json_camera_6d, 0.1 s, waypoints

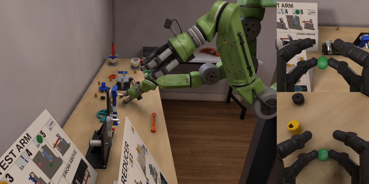R -84 42 1292, -60 37 70, 65 -28 71, 32, tips 18 -24 147, 18 24 146, -18 16 145, -18 -16 145. L 30 -67 624, -81 54 24, 1 -39 92, 33, tips 18 25 147, 18 -24 147, -18 -16 145, -18 16 145. Base. Camera 1375, 3 -92 -39
{"right": {"position": [-0.084, 0.042, 1.292], "rotation": [-0.459, -0.885, 0.075, 0.651, -0.278, 0.706], "gripper": 0.032, "thumb": [0.018, -0.024, 0.147], "index": [0.018, 0.024, 0.146], "middle": [-0.018, 0.016, 0.145], "ring": [-0.018, -0.016, 0.145]}, "left": {"position": [0.030, -0.067, 0.624], "rotation": [-0.593, -0.744, -0.308, 0.009, -0.388, 0.922], "gripper": 0.033, "thumb": [0.018, 0.025, 0.147], "index": [0.018, -0.024, 0.147], "middle": [-0.018, -0.016, 0.145], "ring": [-0.018, 0.016, 0.145]}, "base": [0.000, 0.000, 0.000]}

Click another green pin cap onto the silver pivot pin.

{"right": {"position": [-0.082, 0.020, 1.277], "rotation": [-0.462, -0.884, 0.066, 0.650, -0.286, 0.704], "gripper": 0.033, "thumb": [0.018, -0.024, 0.147], "index": [0.018, 0.024, 0.147], "middle": [-0.018, -0.001, 0.137], "ring": [-0.018, 0.002, 0.137]}, "left": {"position": [0.030, -0.067, 0.624], "rotation": [-0.592, -0.747, -0.303, 0.014, -0.385, 0.923], "gripper": 0.033, "thumb": [0.018, 0.024, 0.147], "index": [0.018, -0.024, 0.147], "middle": [-0.018, 0.001, 0.138], "ring": [-0.018, -0.001, 0.139]}, "base": [0.000, 0.000, 0.000]}
